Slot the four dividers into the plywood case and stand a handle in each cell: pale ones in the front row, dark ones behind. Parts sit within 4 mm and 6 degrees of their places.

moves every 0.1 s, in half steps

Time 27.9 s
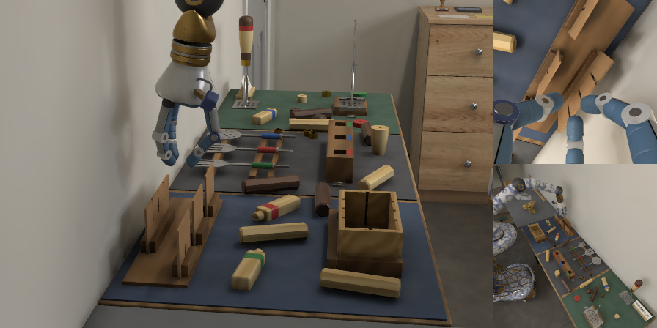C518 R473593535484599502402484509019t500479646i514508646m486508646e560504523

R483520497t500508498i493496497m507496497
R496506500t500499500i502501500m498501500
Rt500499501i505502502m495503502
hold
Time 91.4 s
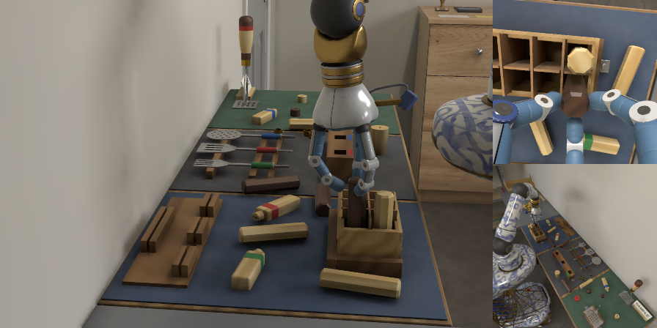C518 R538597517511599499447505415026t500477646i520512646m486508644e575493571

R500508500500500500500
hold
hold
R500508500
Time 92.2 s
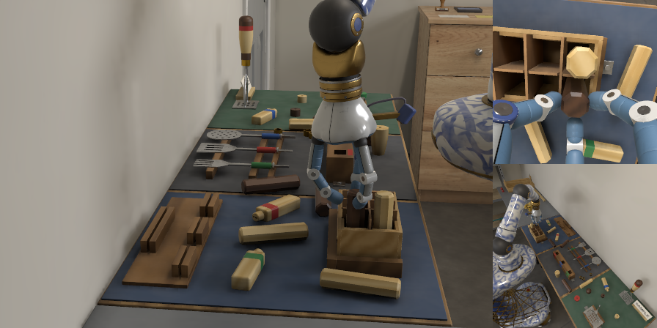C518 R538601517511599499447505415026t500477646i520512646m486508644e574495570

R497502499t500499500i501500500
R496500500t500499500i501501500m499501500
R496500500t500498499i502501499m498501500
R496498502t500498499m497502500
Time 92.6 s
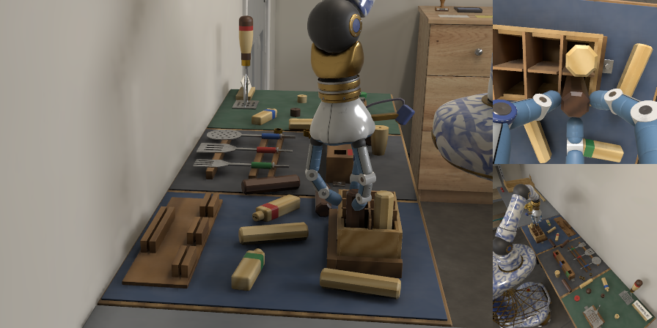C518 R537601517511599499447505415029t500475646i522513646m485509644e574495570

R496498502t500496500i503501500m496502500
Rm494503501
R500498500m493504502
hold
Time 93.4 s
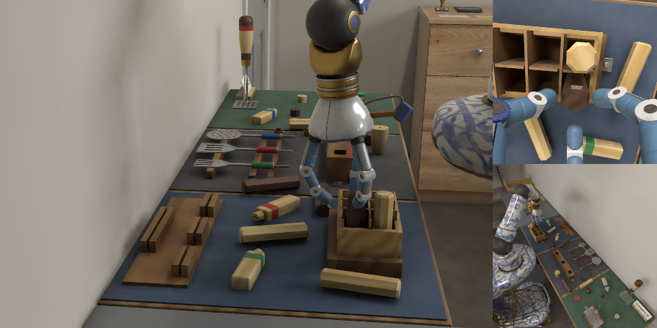C518 R537599517511599499447505415043t500470646i525515646m475514646e574494570

R494454543503514501500
R487486581504522503500
R486510602504524503500
R487520608504526503500
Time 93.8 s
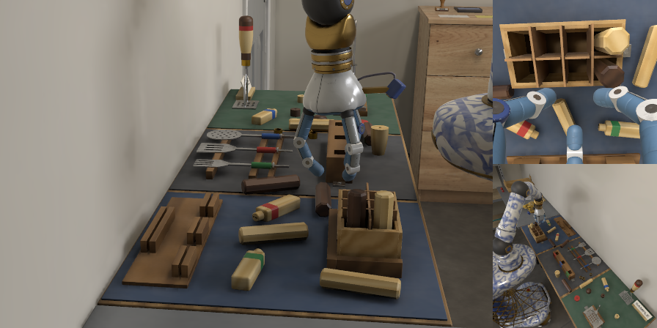C518 R535594531509600499436505424045t500469646i526515646m474515646e578487578

R486524606504526503500
R484526607502526504500
R486524606503526505500
R486524606504526505500
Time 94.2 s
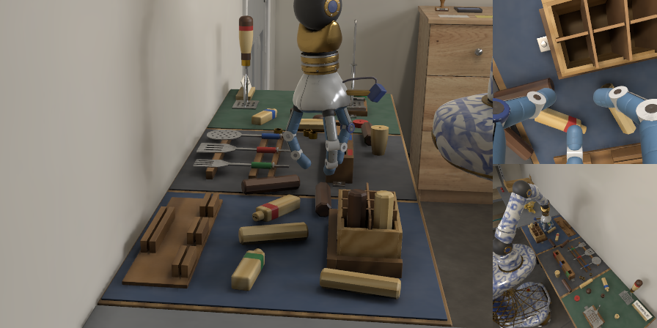C518 R532600553506600499422504437045t500469646i526515646m474515646e578483587

R487524603504526503500
R486526606502526504500
R485526604502526504500
R487524603502526504500
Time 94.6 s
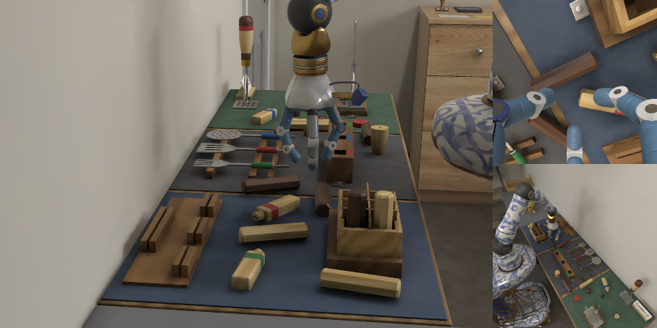C518 R529605576503600499412502453045t500469646i526515646m474515646e577482596

R487524603502526504500
R487524599502524504500
R491530575502518504500
R493536547501512502500
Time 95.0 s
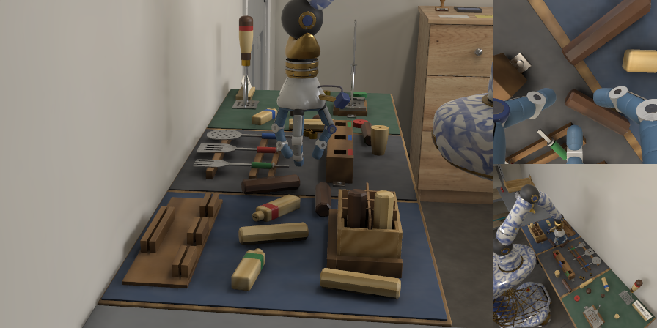C518 R526611595501600499405500469045t500469646i526515646m474515646e575484604

R496526524501506502500
hold
hold
hold
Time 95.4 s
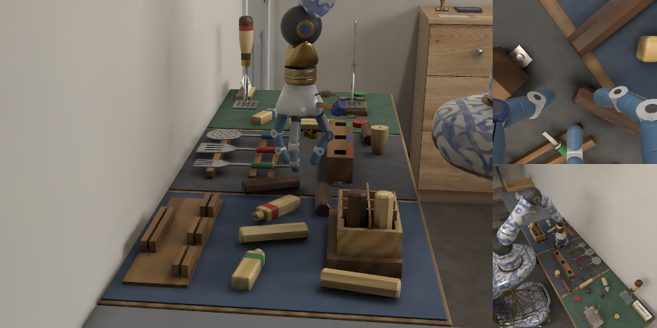C518 R526614599500600500404500471045t500469646i526515646m474515646e573486605

R501514497
R501528497
R499536498
R500534500t500502500i498499500m502499500
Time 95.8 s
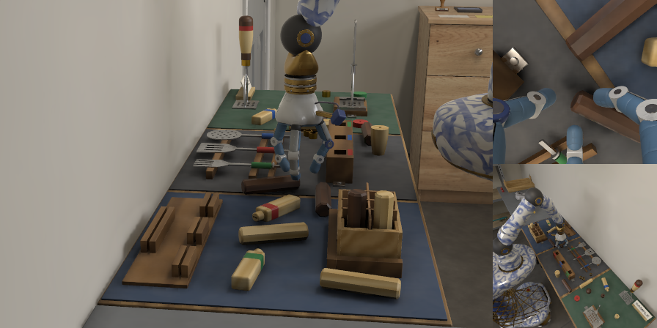C518 R526619598500600500404500471045t500469646i526515646m474515646e570489604

R500528500t500504500i496498500m504498500
R503522501m504498500
Rt500504500i496498500m504498500
R500504500t500504500i496498500m503498500
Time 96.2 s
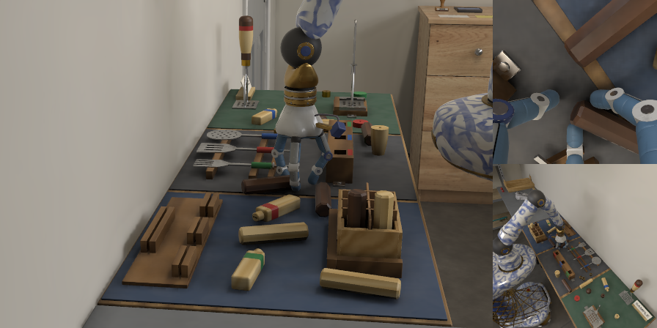C518 R526624598500600500404500471036t500474646i522513646m478513647e568492604

R500500500t500501500i499499500
Rt500501500i497498499m503498499
Rt500502500i496498499m505498499
hold
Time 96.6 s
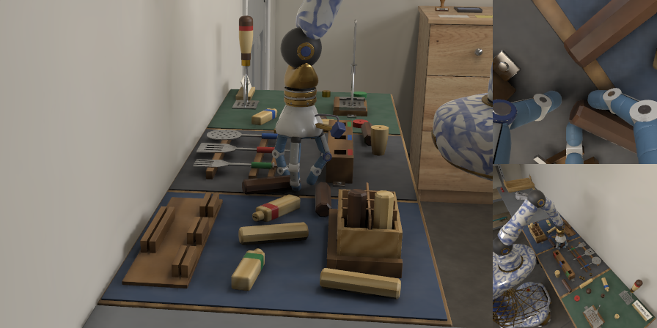C518 R526624598500600500404500471031t500477646i521511646m479511647e567492604

hold
R497472499
R495442498501500502500i498500500m501501500
R492422497500500504500
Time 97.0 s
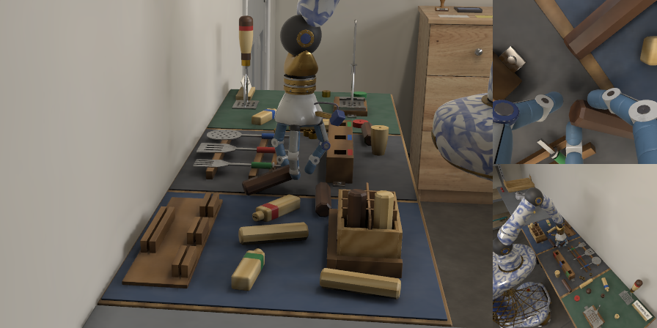C518 R525616598499600500404499471031t500478646i521511647m479511647e571488604

R489414496498500505500
R485412496497500504500
R482416495498500505500i497500499m502500499
R482430495
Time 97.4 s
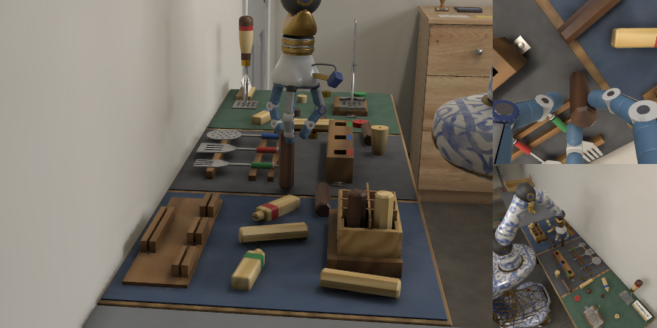C518 R522598597495600499404494471031t500478646i521512647m479512647e581479605

R485448496499500503500i496500499m503500499
R490472498
R497490499
Rm504499499
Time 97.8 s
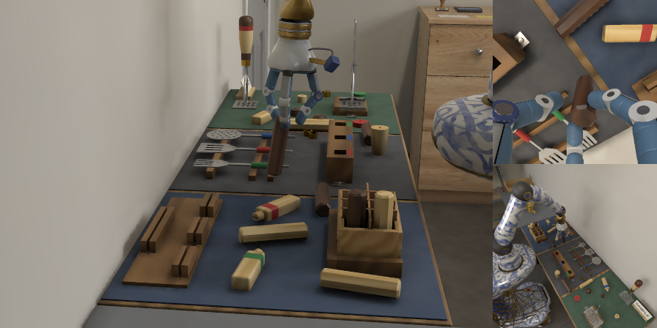C518 R520593597494600499404494472031t500478646i521512647m479512647e584477605

Ri496499499
hold
hold
R508494479500490500500i495499499
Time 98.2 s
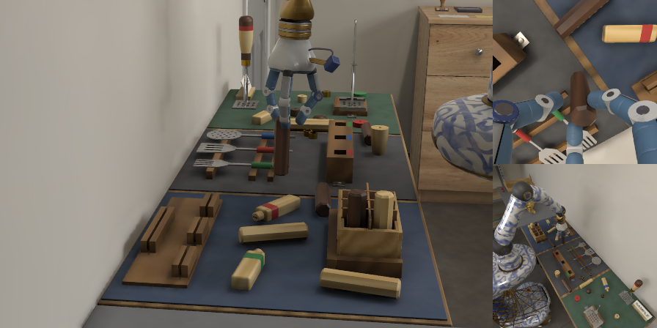C518 R520593596494600498405494471031t500478646i521512647m479512647e584477605

R514488456500478500500m505499498
R520482440502468499500
R522482434504464498500
R521480433504464498500
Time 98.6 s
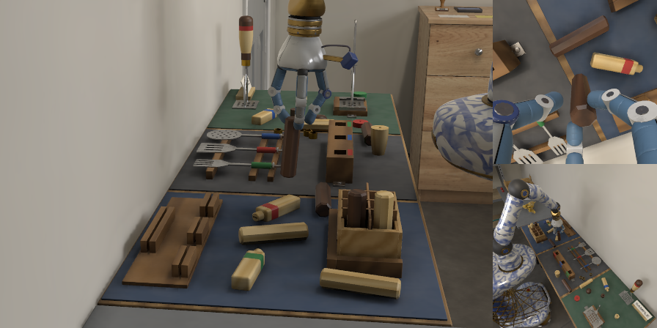C518 R525590583495600499414495449030t500478646i521512647m479512647e587475601

R521480428502462499500
R523482432502462499500
R522482430503462496500i494499498m506499499
R522480430503464496500
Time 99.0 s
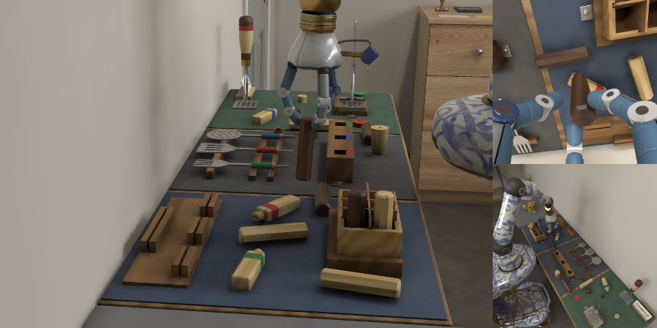C518 R529586569497600500431498428030t500478646i520512647m479512647e589474597

R522480430501464497500
R523480432501462497500
R522480430501462497500m506499498
R522480430501464497500i494498497
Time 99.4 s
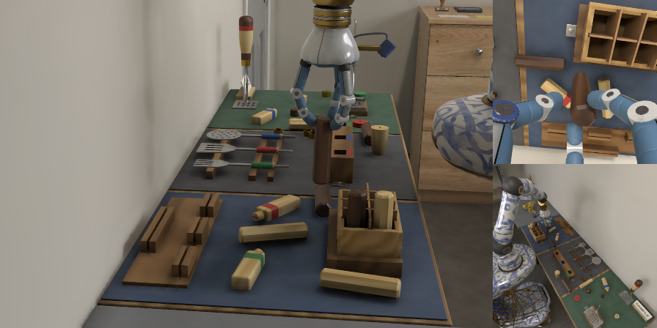C518 R534581554498600501453500412030t500478646i520512647m480512647e590474593

R522482430501464497500
R523482432501464497500
R521482433501464497500i494499498m507499497
R523482432499464498500
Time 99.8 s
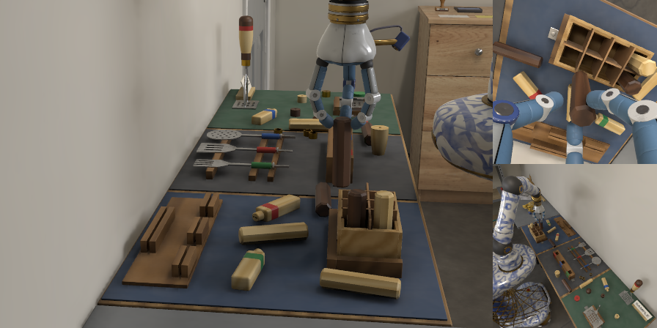C518 R539578539500600502478502402030t500478646i520511646m480511647e589475588

R520484435499466498500i493500498
R516500450501474497500
R511514466499482498500
R506512484
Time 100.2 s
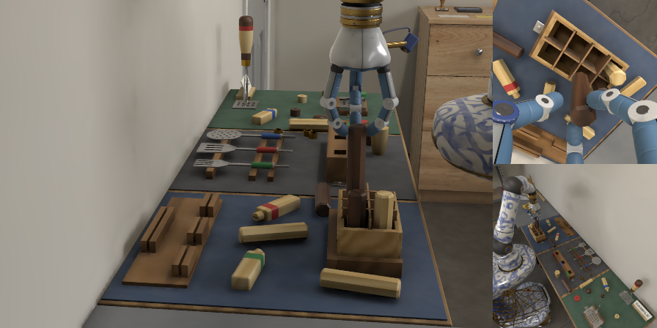C518 R542578529501600502495502400030t500478646i520511646m480511647e587477584

R502504495
R500500500500500500500
Ri493500498
Rm508499497
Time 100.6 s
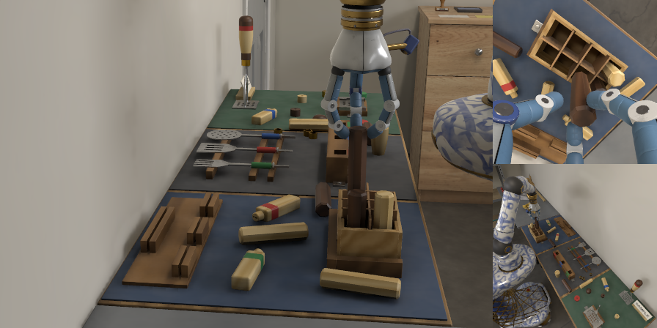C518 R542578529501600502496502400030t500478646i520511646m480511647e587478583

hold
R500500500
R501506497498502501500
R501516497496502502500i492500498
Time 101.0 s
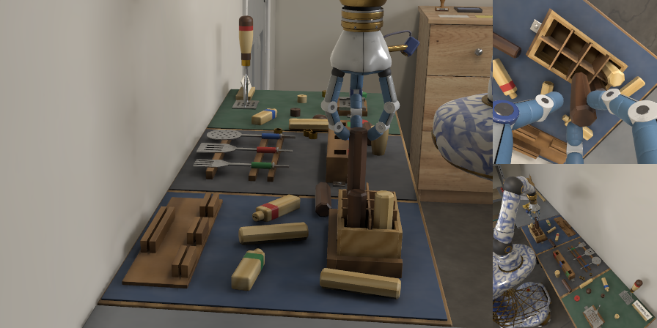C518 R542579529500600501495501400030t500478646i520511647m480511646e587478583

R501528497
R500538500m508499498
R500552500
R500560500
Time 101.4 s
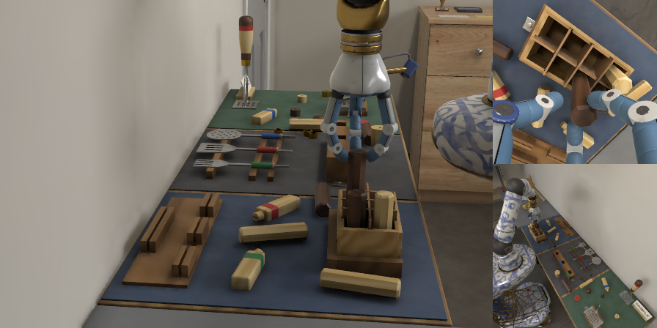C518 R542589528500600500495500400030t500478646i520512647m480511647e584480582

R501558502
R501550502
R500528500
R500508500
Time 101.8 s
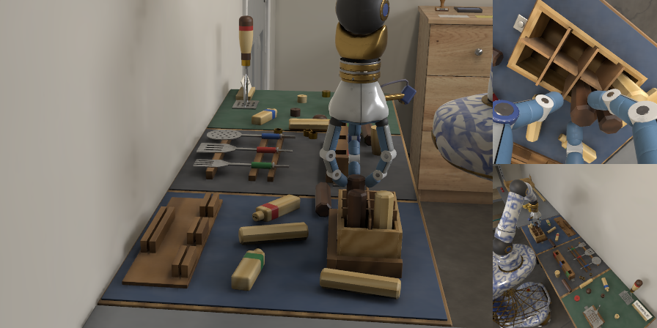C518 R542597528500600500495500400030t500478646i520512647m480511647e580484579

Ri491499497
hold
R500500500i491498497
hold
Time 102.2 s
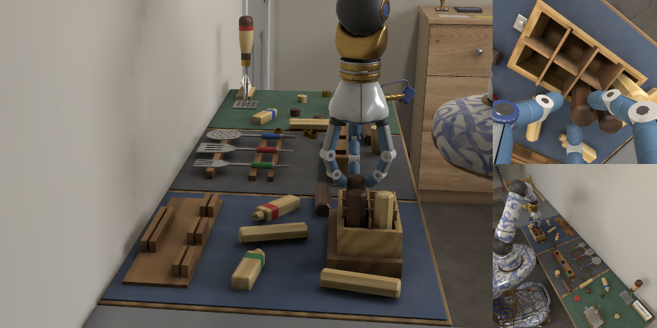C518 R542597528500600500495500400030t500478646i520512647m480511647e580484579

R503504501m509499497
R504510500
R503514501
R501512502i491498497
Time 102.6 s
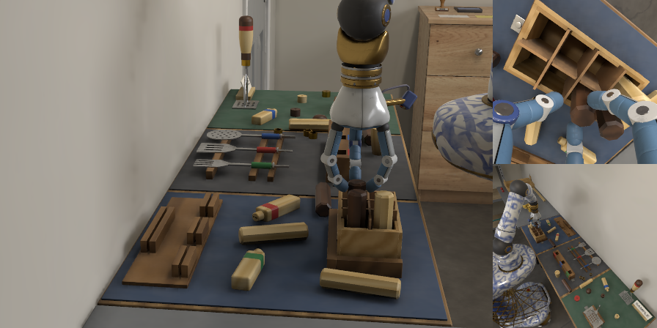C518 R542600529500600500495500400030t500478646i520512647m480511647e579485579

R501508502t500494500i496501497m503502497
R501502502i498502498m502503498
R502502504t500495500i499502498m501503498
R501500506i499502499m501502499
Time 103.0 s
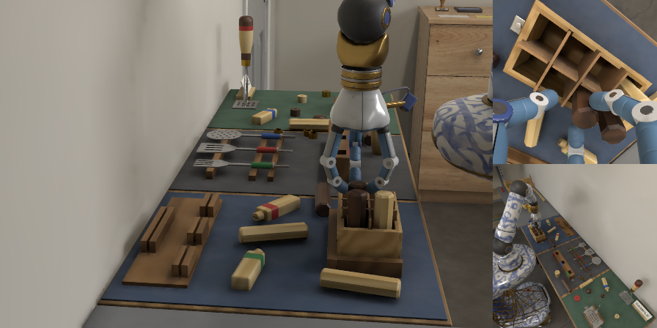C518 R542600529500600500495500400037t500472646i521514645m479514645e579485579

R501498506i500501499m500502499
Ri500501500m500501500
R501498502i501501500m499500500
Ri502500501
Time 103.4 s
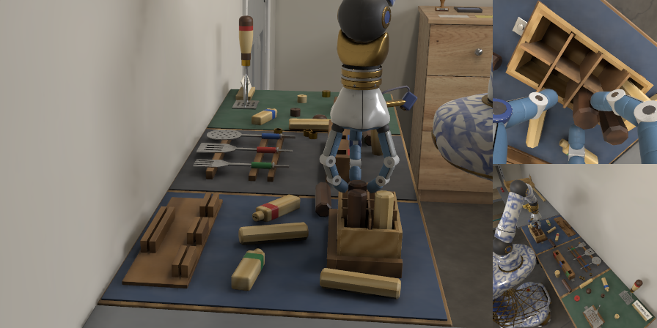C518 R543600530500600500495500400039t500472646i522515645m478515645e579485579

R500498500i502500501m498500501
Ri503500501m498500501
Rm498500501
R500486500t500498501i503500501m497500501
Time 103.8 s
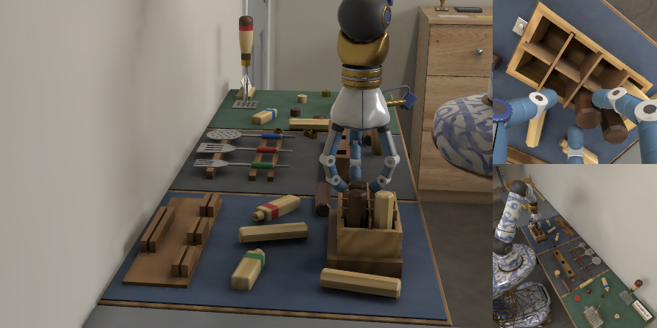C518 R543600530500600500495500400041t500471646i525515646m476515646e579485579

R501456497t500498500
R505442478500496500500
R516462440500490500500
R525492407500486500500
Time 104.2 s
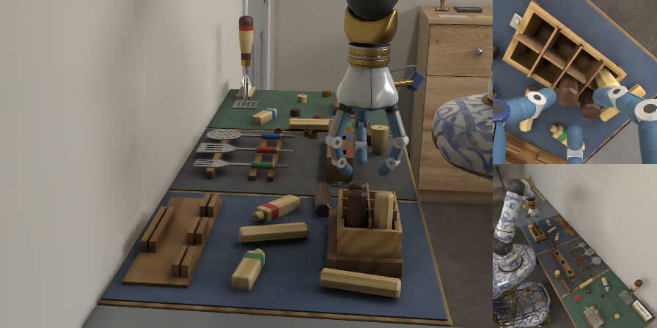C518 R545591521500600500499500400044t500470646i526515647m474515647e582482579

R529510392500484500500
R528520394500484500500
R528532399500486500500
R526550406500486500500
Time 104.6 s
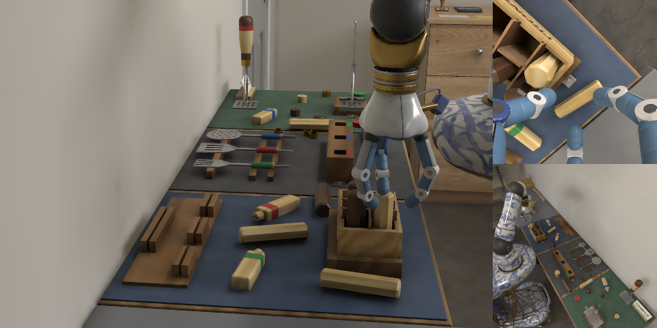C518 R550596499500600501510501401045t500470646i526515647m474515647e580492564

R522570424498486501500
R514580445498486501500
R506574471498490501500
R503558488498494501500
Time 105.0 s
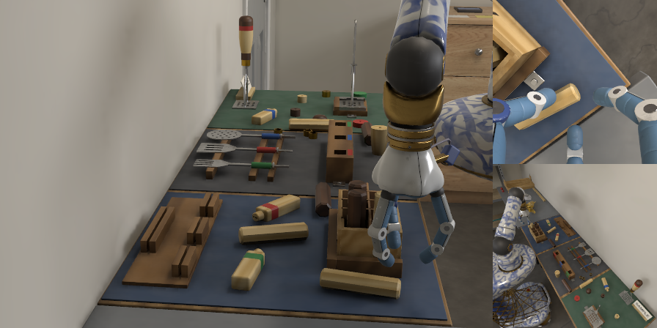C518 R553612489500600501519501402045t500470646i526515647m474515647e578505553

R501530497
R501508502
hold
hold
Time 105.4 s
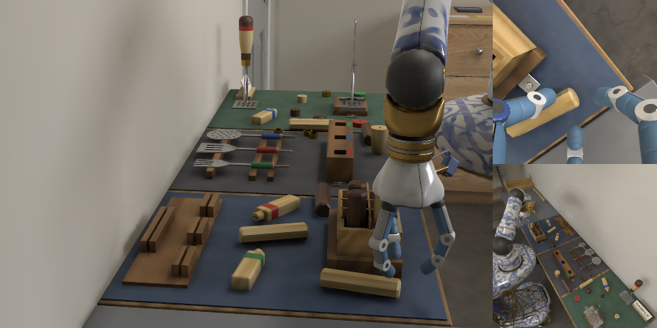C518 R553614489500600500519500402045t500470646i526515647m474515647e578507552

hold
R496514497500498500500
R495528494
R497536495
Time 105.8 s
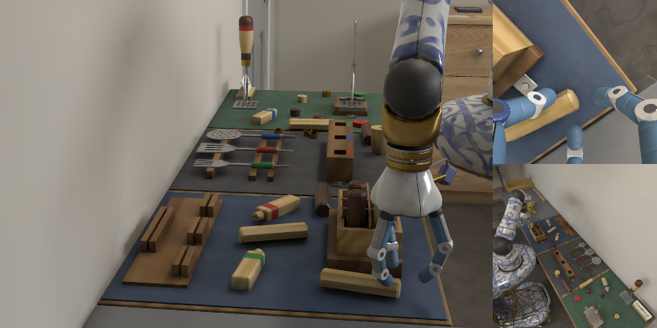C518 R552618488500600501520501402045t500470646i526515647m474515647e577510551

R500534500t500502501i497498500m503498500
R501528502t500504500i495497500m505497500
R501522502t500505500i495497500
Rt500506500i496498500m504498500
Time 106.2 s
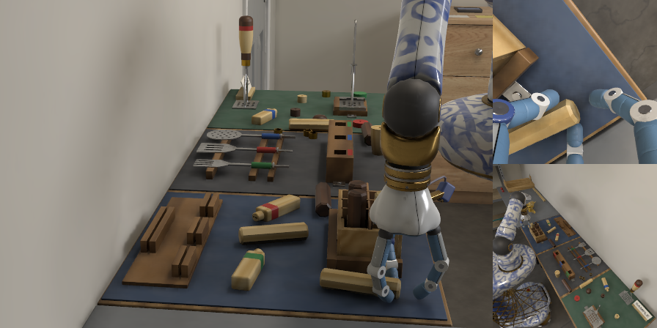C518 R552624488500600501520501402035t500474647i522512647m478513647e576513549

R500502500t500502500i496498499m503498499
Rt500502500m503498499
Rt500502499i496498499m504497499
Rt500503499m503498499
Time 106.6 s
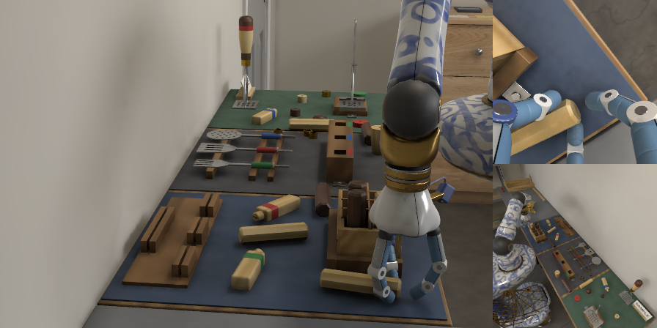C518 R552624488500600500520500402030t500475647i518510646m480512647e576514549

hold
R500496500
R500472500501500506500m501497499
R498446501503500512500
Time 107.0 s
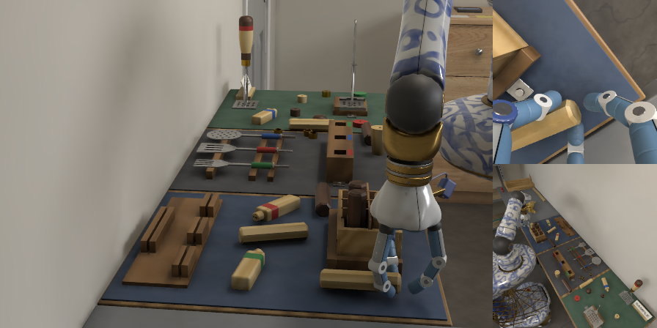C518 R552620488497600501520501402029t500476647i517509646m480512647e577512549

R495424503506500517500
R491416504508500521500
R488414503507500525500
R486420504509500529500
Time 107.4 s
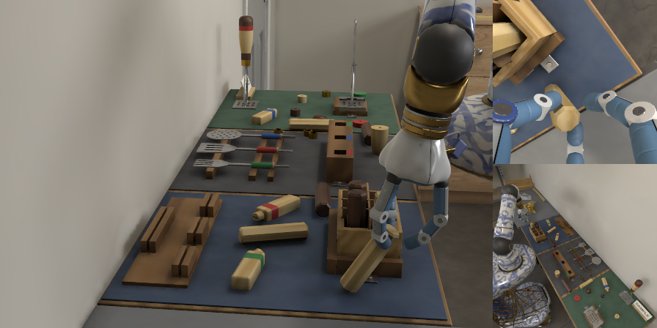C518 R550603489481598505519509402029t500476647i517509646m480512647e585500550

R485434505510500526500
R488450503508500521500
R493472503505500511500
R498490501
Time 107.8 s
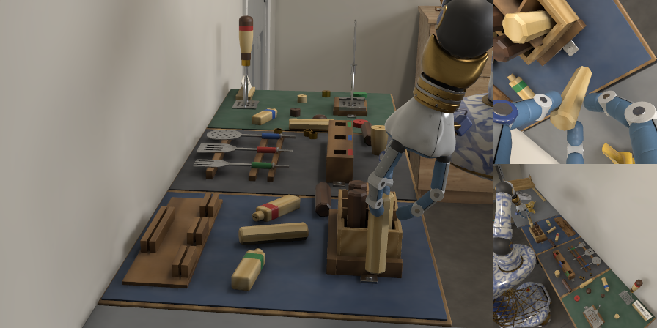C518 R548594490470595510518516403029t500476647i517509646m480512647e592495549

hold
hold
R501474506500488500500t500503499i499500499m503497499
R501448513499474498500t500504499i499499499m504496499
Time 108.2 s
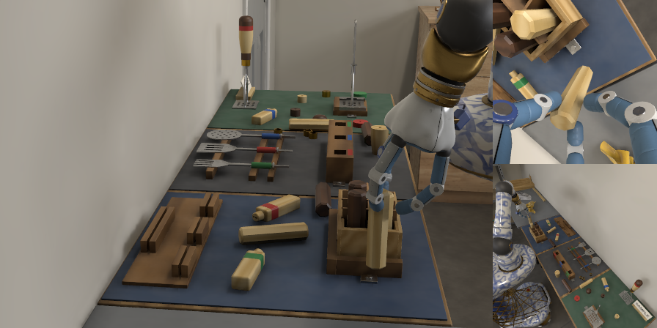C518 R547590490469595508524516404028t500476647i516509645m480512647e592493550

R506432526498466496500i498499499
R507434539500462496500
R511440552501460497500
R513450565501462497500t500503499i501501501m502496499
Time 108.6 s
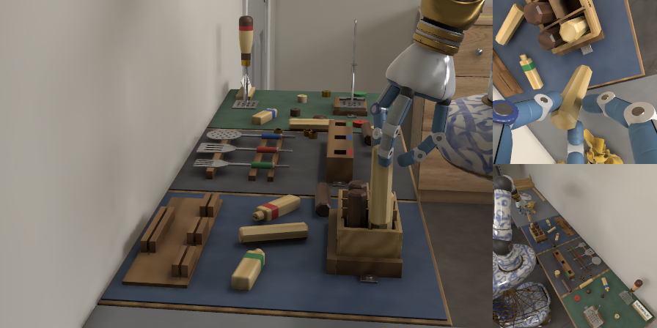C518 R549577499470595499549515414027t500476647i515509645m480512647e595481564

R514460573499462498500t500502499i502501501
R516470576499460498500m501497499
R516478581500460500500
R516488581500462500500t500502499i501501500m501498499
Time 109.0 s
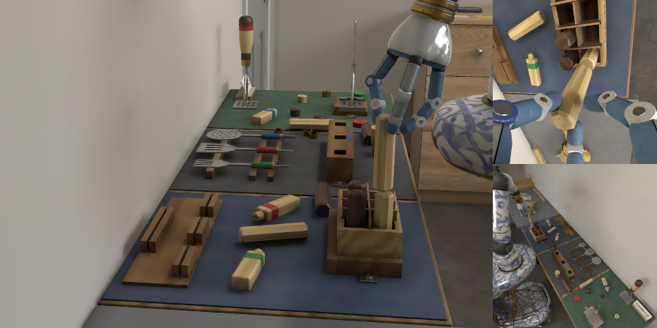C518 R553572515471595490572515432029t500476647i516509646m480512647e602470581

R515508575499462503500
R513528565499464503500m502497499
R509542542501472502500t500503499i498499499m505496498
R503544521501480502500
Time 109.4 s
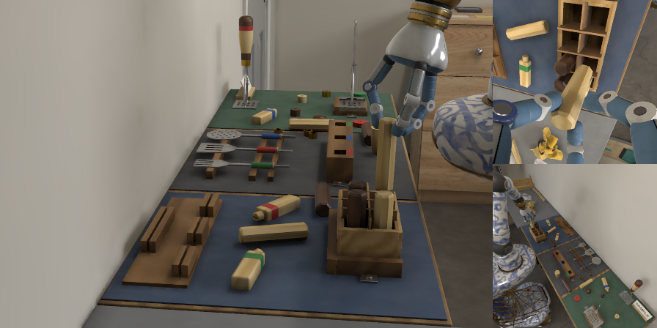C518 R555578526472594483585517451028t500476646i516510645m480512647e607467589

R501528506t500504499
R501510502i499499500m504495498
Rm503495498
hold
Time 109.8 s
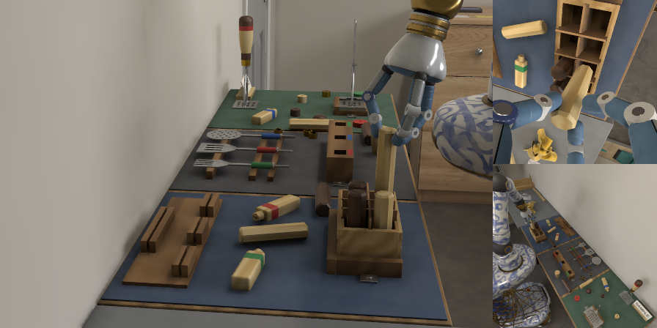C518 R555581527472594482587517453027t500476647i515509645m481512647e605467589

Rt500502499i501500500m502496498
R496504497498502496500m501497499
R493512494497504495500i502501501
R494524496t500503499i500501500m502496499
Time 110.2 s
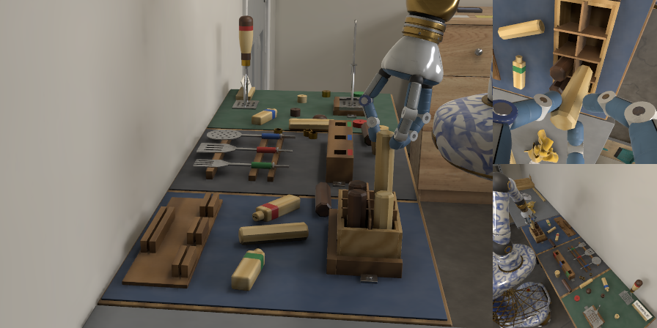C518 R554583526474595482586514451028t500476646i516509645m480512647e603468588

R499536498t500504499i499500500m503495499
R500550500m504495498
R500562500
R501560502t500503499
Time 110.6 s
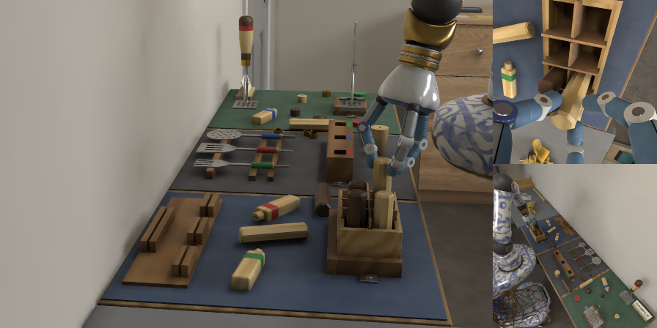C518 R554594526474595482586514451027t500476647i515509645m480512647e598472583

R503548501i501500500m502496499
R501528502t500502499m502497499
Rm501497499
Ri502501500
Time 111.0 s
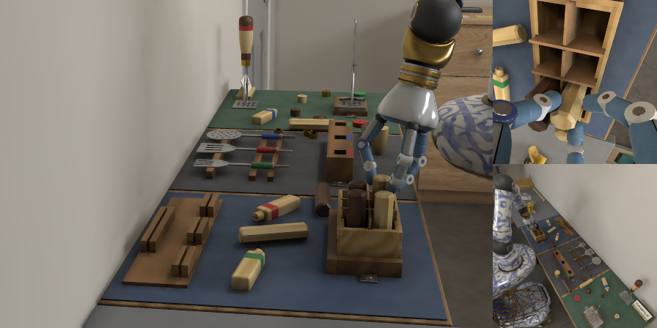C518 R554599526474595482586514451028t500476647i516509645m480512647e596474578

Rt500503499i499500500m503496498
R502500499t500504499m505496498
R502508499
R502516499
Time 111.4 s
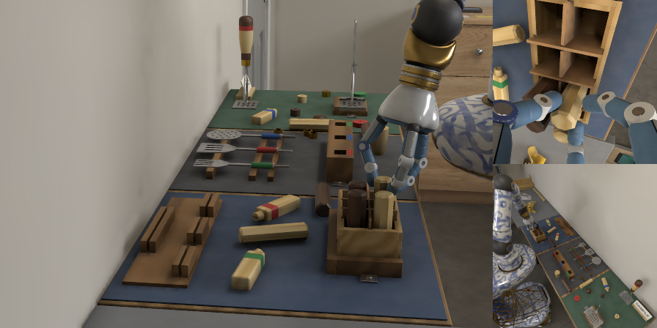C518 R555600526474595482586514451027t500476647i515509645m481512646e596474577

R500516500m503495499
R501510502t500502499m502496499
Rt500501500m501499500
R503500501t500499500i501500500m500501500
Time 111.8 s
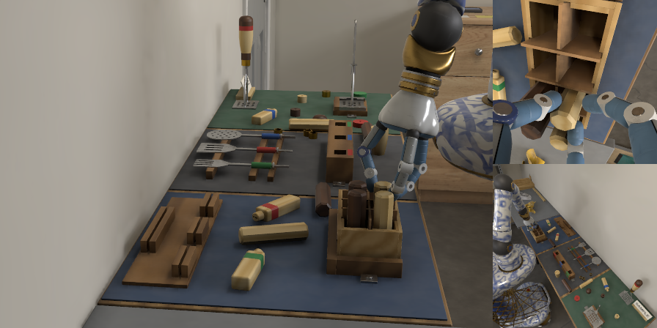C518 R555602526474595482586514451028t500476647i515509645m480513647e596475575

R503500501t500499500i502501500m499501500
R504500503t500498500m498501500
R504498503t500497500i503502500m498501499
R504498503t500496500i506504501m496502500
